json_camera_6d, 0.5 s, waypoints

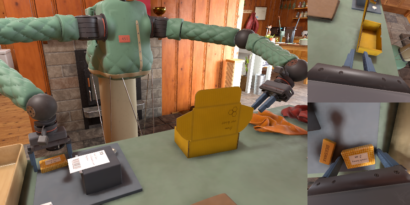R -354 211 751, 1 94 34, -85 19 -49, 102. L 408 19 830, -72 69 0, -28 -29 91, 26. Base. Camera 470, -1 -94 -33
{"right": {"position": [-0.354, 0.211, 0.751], "rotation": [0.528, 0.280, -0.802, -0.849, 0.187, -0.494], "gripper": 0.102}, "left": {"position": [0.408, 0.019, 0.830], "rotation": [-0.633, -0.660, -0.404, -0.283, -0.289, 0.915], "gripper": 0.026}, "base": [0.000, 0.000, 0.000]}

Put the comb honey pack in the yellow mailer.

{"right": {"position": [-0.354, 0.211, 0.752], "rotation": [0.528, 0.278, -0.803, -0.849, 0.186, -0.494], "gripper": 0.080}, "left": {"position": [0.408, 0.019, 0.830], "rotation": [-0.633, -0.660, -0.404, -0.283, -0.288, 0.915], "gripper": 0.026}, "base": [0.000, 0.000, 0.000]}
